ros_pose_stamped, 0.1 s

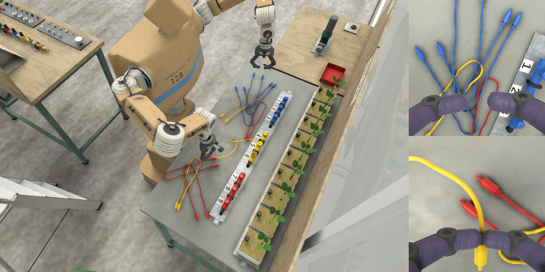R 349 -186 913, 12 7 -99, -14 -99 -8, 0, tips 0 -4 129, 0 12 130. L 358 328 1042, 7 1 -100, 94 34 6, 18, tips 0 18 130, 0 -17 130. Base. Camera 635 -729 2083, -27 45 -85, 86 51 0
right_pose: {position: {x: 0.3489, y: -0.1862, z: 0.9135}, orientation: {x: -0.995, y: 0.074, z: -0.057, w: 0.038}}
right_gripper: {position: 0.0000}
right_thumb: {thumb_x: 0.0000, thumb_y: -0.0040, thumb_z: 0.1293}
right_index: {index_x: 0.0000, index_y: 0.0125, index_z: 0.1297}
left_pose: {position: {x: 0.3584, y: 0.3276, z: 1.0422}, orientation: {x: 0.572, y: 0.819, z: 0.021, w: 0.025}}
left_gripper: {position: 0.0176}
left_thumb: {thumb_x: 0.0000, thumb_y: 0.0176, thumb_z: 0.1301}
left_index: {index_x: 0.0000, index_y: -0.0166, index_z: 0.1303}
base: {forward: 0.0000, left: 0.0000, turn_left: 0.000}

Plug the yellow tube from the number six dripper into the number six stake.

right_pose: {position: {x: 0.3709, y: -0.1975, z: 0.9416}, orientation: {x: -0.946, y: 0.298, z: -0.091, w: 0.089}}
right_thumb: {thumb_x: 0.0000, thumb_y: 0.0146, thumb_z: 0.1137}
right_index: {index_x: 0.0000, index_y: -0.0155, index_z: 0.1076}
left_pose: {position: {x: 0.3584, y: 0.3272, z: 1.0423}, orientation: {x: 0.572, y: 0.819, z: 0.022, w: 0.025}}
left_gripper: {position: 0.0179}
left_thumb: {thumb_x: 0.0000, thumb_y: 0.0174, thumb_z: 0.1302}
left_index: {index_x: 0.0000, index_y: -0.0167, index_z: 0.1303}
base: {forward: 0.0002, left: 0.0000, turn_left: 0.000}
